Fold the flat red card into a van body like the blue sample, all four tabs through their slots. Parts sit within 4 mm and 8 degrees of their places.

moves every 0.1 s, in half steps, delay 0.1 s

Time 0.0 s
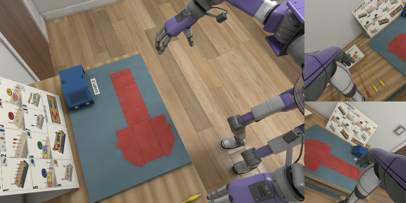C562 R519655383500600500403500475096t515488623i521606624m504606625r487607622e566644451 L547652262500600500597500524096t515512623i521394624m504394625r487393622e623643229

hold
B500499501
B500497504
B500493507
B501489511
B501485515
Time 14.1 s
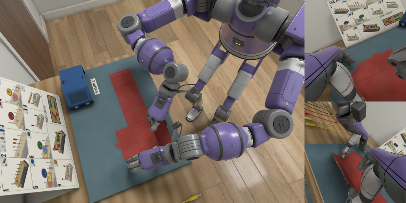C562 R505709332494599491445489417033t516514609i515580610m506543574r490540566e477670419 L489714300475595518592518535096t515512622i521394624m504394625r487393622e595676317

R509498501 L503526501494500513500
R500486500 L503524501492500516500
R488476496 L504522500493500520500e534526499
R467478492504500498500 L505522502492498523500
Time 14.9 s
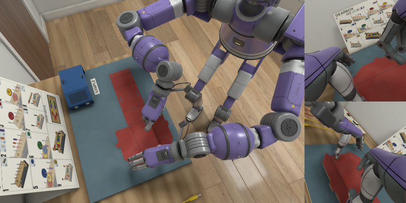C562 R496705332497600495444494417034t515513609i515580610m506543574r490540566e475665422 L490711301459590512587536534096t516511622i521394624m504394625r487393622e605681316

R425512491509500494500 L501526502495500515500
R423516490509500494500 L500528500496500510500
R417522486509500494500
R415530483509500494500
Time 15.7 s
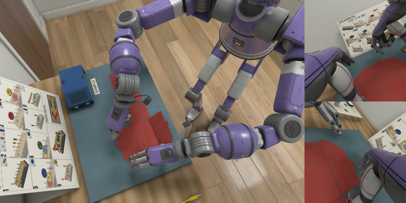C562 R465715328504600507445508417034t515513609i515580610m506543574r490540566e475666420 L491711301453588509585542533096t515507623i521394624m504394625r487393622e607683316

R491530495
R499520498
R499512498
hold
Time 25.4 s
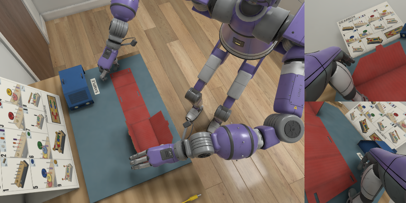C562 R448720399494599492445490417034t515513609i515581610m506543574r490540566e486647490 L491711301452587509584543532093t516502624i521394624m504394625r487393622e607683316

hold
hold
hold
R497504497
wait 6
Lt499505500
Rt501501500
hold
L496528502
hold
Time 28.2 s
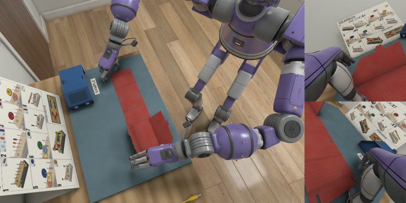C562 R449720398494600492444490418033t515514610i515581610m506543574r490540566e486647489 L491711301452587509584543532094t516503623i521394624m504394625r487393622e607683316

R503498486 L496530502
R501494491t504500499
R500490494 Lt500505500
R501486493t506501499
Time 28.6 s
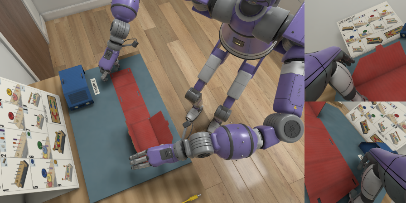C562 R450719398494600492444490418035t512512610i515581610m506543574r490540566e485647489 L491711301452587509585543532094t516503623i521394624m504394625r487393622e607683316

R501486491t506501499
R500488494t507501499
R496496502t507502499
R494506511
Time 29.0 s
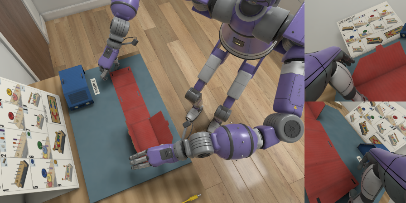C562 R449716398494599492444490418034t515513609i515581610m506543574r490540566e486646490 L491711301452588509585543532094t516503624i521394624m504394625r487393622e607683316

R493516509
R497520503
R501516491t498500501
R503506481t496499501
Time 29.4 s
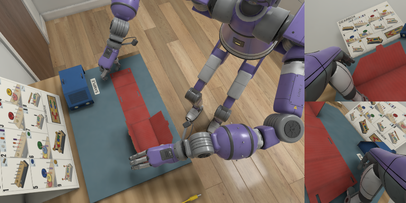C562 R449719399494599492444490418033t519514609i515581610m506543574r490540566e486647489 L491711301452587509585543532094t517503624i521394624m504394625r487393622e607683316

R502498484
R501494491
R497490497
R497486499
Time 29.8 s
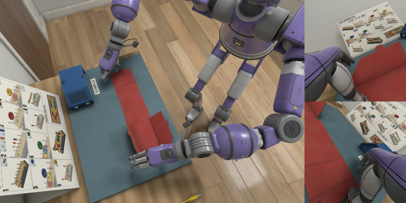C562 R450718397494599492444490418034t516513609i515581610m506543574r490540566e485647489 L491711301452588509585543532094t516503624i521394624m504394625r487393622e607683316

R498482496
R500480496
R498478496500504500500
R498474494500508500500
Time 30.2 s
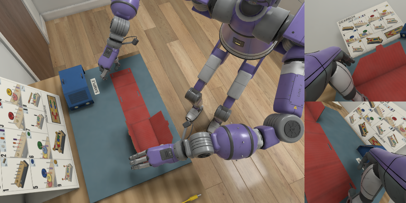C562 R450713397494599492443490418034t516513609i515581610m506543574r490540566e486646489 L491711301452588509585543532094t516503624i521394624m504394625r487393622e607683316

R498460490500510500500
R501442487500510500500
R503430481500508500500
R504430479499508498500
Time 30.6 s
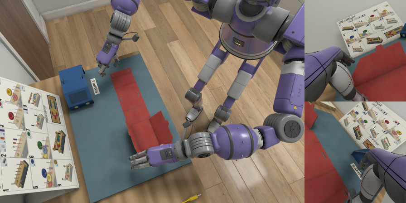C562 R451702394493599492438489423034t516513609i515581610m506543574r490540566e486645490 L491711301452587509585543532094t516503624i521394624m504394625r487393622e607683316

R502456484499506498500
Lt499505499
hold
R497502499
hold
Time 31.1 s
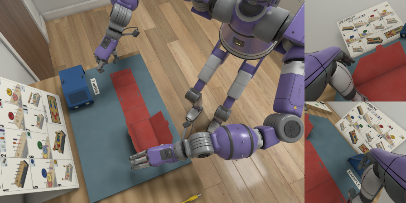C562 R451696393493599492436489424034t516513609i515581610m506543574r490540566e485646489 L491711301452588509585543532094t516503623i521394624m504394625r487393622e607683316

hold
R496510500
R495520504500498500500
R493532509502494499500
R493544514502492499500
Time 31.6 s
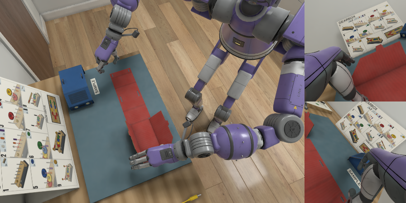C562 R451700394493599492437490423034t516513609i515581610m506543574r490540566e486645489 L491711301452587509585543532094t516503623i521394624m504394625r487393622e607683316

R492552518500492500500
R491558521500492500500
R491558521500494500500
R492554516500494500500
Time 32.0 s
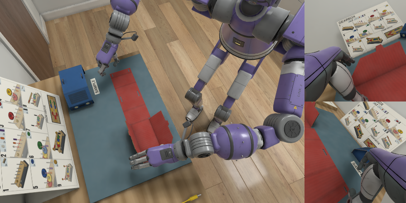C562 R449711398494599492441490420034t516513609i515581610m506543574r490540566e487645491 L491711301452587509585543532094t516503623i521394624m504394625r487393622e607683316

R494544511500494500500
R496538506
R498526501500498500500
R498520496
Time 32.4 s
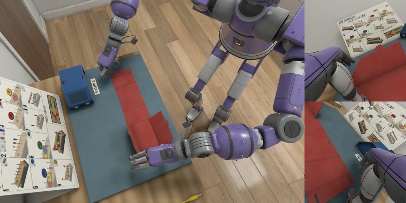C562 R449718400494599491444489418034t516513609i515581610m506543574r490540566e487645490 L491711301452587509585543532094t516503623i521394624m504394625r487393622e607683316

R498512496
R498508496
hold
hold
hold
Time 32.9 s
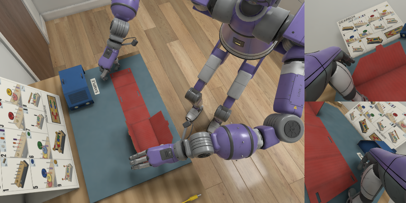C562 R449720400494599491444489418034t515513609i515581610m506543574r490540566e486646490 L491711301452587509585543532094t516503623i521394624m504394625r487393622e607683316

hold
R500502496
R503500490
R505500485
R503500481
R503498486
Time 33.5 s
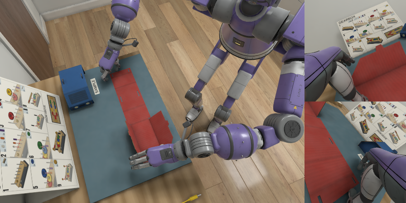C562 R450719398494599492444490418035t513512610i515581610m506543574r490540566e485647489 L491711301452588509585543532094t516503623i521394624m504394625r487393622e607683316

R502496488
R501492491t504501499
R501488491t505502499
R501486491t506502499
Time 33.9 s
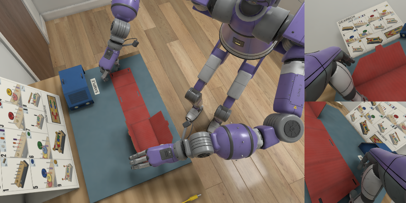C562 R450718398494599492444490418035t512512610i515581610m506543574r490540566e485647489 L490711301453588509585543532094t516503623i521394624m504394625r487393622e607683316

R500486494t507502499 Lt501505500
R497496503t507502499
R494506511t507502499
R494516511t506502499
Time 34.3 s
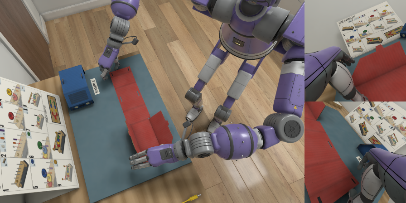C562 R450717399494599491444489418033t516514609i515581610m506543574r490540566e486645490 L491711301452587509585543532094t516503624i521394624m504394625r487393622e607683316

R495520504
R500516489t498500500
R503508481t496499501
R502500484
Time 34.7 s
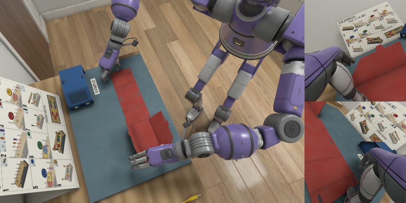C562 R450719398494599491444489418033t517514609i515581610m506543574r490540566e485647489 L491711301452587509585543532094t517503624i521394624m504394625r487393622e607683316

R501494491
R498490496
R498486496
R498482496
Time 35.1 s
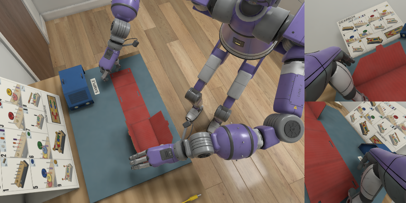C562 R450717397494599491444489418033t516514609i515581610m506543574r490540566e485646489 L491711301452588509585543532094t517503624i521394624m504394625r487393622e607683316

R500480496 Lt499505499
R498478496500504500500
R497474497500508500500
R497458493500510500500
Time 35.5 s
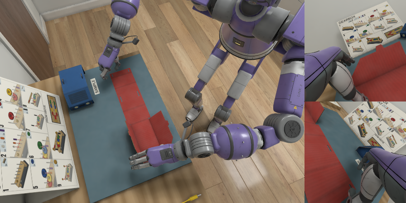C562 R450712396493599491442489419033t516514609i515581610m506543574r490540566e486645490 L491711301452587509585543532094t516503624i521394624m504394625r487393622e607683316

R501442487502510499500
R503432481502510499500
R504430479500508500500
R503458486
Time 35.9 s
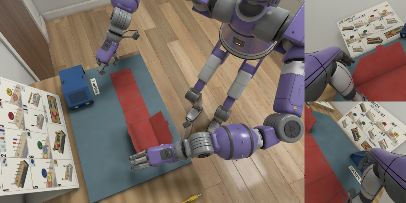C562 R451698393493599492436489424033t516514609i515581610m506543574r490540566e486645489 L491711301452587509585543532094t516503624i521394624m504394625r487393622e607683316

R499484492499502498500
hold
hold
hold
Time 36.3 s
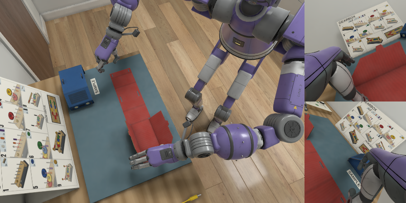C562 R451696393493599492436490424033t516514609i515581610m506543574r490540566e485645489 L491711301452587509585543532094t516503624i521394624m504394625r487393622e607683316

hold
R497504497
R494506496
hold
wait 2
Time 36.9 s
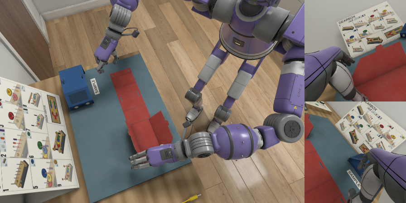C562 R451697392493599492436490424033t516514609i515581610m506543574r490540566e485645488 L491711301452587509585543532094t516503624i521394624m504394625r487393622e607683316

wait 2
R498508501
R496518506500498500500
R494534511500496500500
R493544514500494500500
R492552516500492500500
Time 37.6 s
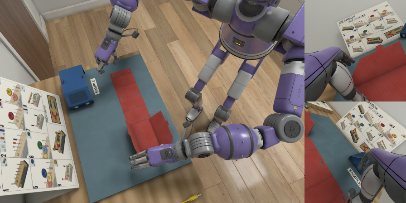C562 R450701394493599492437489423033t516514609i515581610m506543574r490540566e486645490 L491711301452587509585543532094t516503624i521394624m504394625r487393622e607683316

R490558519500492500500
R490558519502492499500
R492554518502492499500
R494544511500494500500
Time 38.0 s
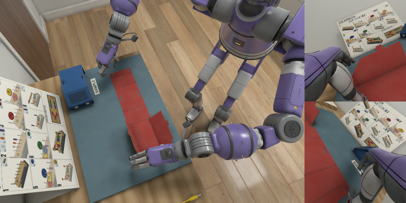C562 R449712398494599492442490419033t516514609i515581610m506543574r490540566e487644490 L491711301452587509585543532094t516503624i521394624m504394625r487393622e607683316

R496538506500496500500
R498528501
R499518498
R498512496
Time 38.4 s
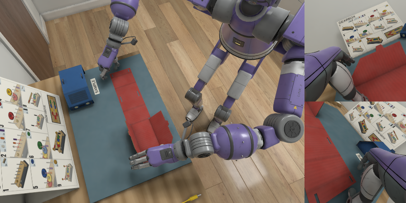C562 R449719400494599492444490418033t516514609i515581610m506543574r490540566e486645490 L491711301452587509585543532094t516503624i521394624m504394625r487393622e607683316

R498508496
hold
hold
hold
R500504494
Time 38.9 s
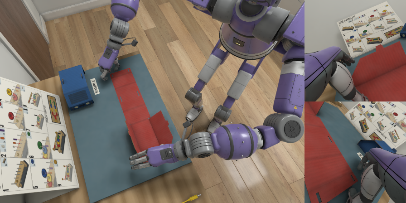C562 R449720400494599492444490418033t515514609i515581610m506543574r490540566e486646489 L491711301452587509584543532093t516502624i521394624m504394625r487393622e607683316

R503502490t500499501
R503502486
R504502483
R501500487
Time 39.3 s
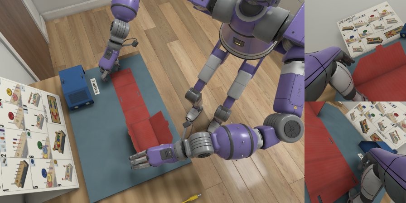C562 R450720398494599492444490418034t513513610i515581610m506543574r490540566e485646489 L491711301452587509585543532094t516503624i521394624m504394625r487393622e607683316

R500496489t503500500
R499492492
R501488493t505501499
R501486493 Lt500505499
